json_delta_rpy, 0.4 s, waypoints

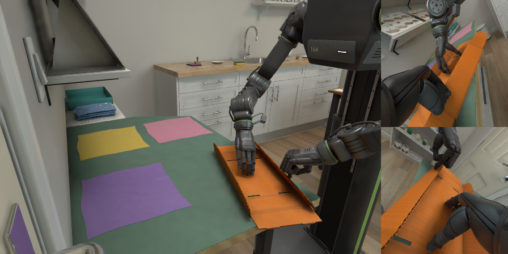R 401 35 15, 0 -1 -100, 27 96 -1, 81, tips 13 -10 103, 18 89 104, 3 90 105, -10 90 102, -24 88 86. L 338 165 41, 19 -18 -97, -72 64 -26, 0, tips 18 -37 67, 16 -35 103, 5 -36 62, -8 -33 56, -19 -33 51. Base. Camera 768 672 435, -24 -90 -37, -97 26 -1

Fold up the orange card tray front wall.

{"right": {"position": {"x": -2.0, "y": -2.0, "z": -8.9}, "rotation": {"roll": -1.9, "pitch": 1.1, "yaw": 0.4}, "grip": 0.90, "thumb": {"thumb_x": -0.3, "thumb_y": 0.4, "thumb_z": 0.2}, "index": {"index_x": -0.3, "index_y": 0.1, "index_z": 0.0}, "middle": {"middle_x": 3.0, "middle_y": -8.4, "middle_z": 2.0}, "ring": {"ring_x": 0.0, "ring_y": 0.2, "ring_z": -0.2}, "little": {"little_x": 0.4, "little_y": -0.4, "little_z": 0.2}}, "left": {"position": {"x": 10.2, "y": -0.4, "z": -5.3}, "rotation": {"roll": 0.0, "pitch": -0.1, "yaw": 0.1}, "thumb": {"thumb_x": 0.0, "thumb_y": -0.2, "thumb_z": 0.1}, "index": {"index_x": -1.2, "index_y": -5.9, "index_z": 2.4}, "middle": {"middle_x": 0.0, "middle_y": 0.0, "middle_z": -0.1}, "ring": {"ring_x": 0.0, "ring_y": 0.0, "ring_z": -0.1}, "little": {"little_x": -0.5, "little_y": -0.2, "little_z": 0.2}}, "base": {"forward": 0.0, "left": 0.1, "turn_left": 0.0}}
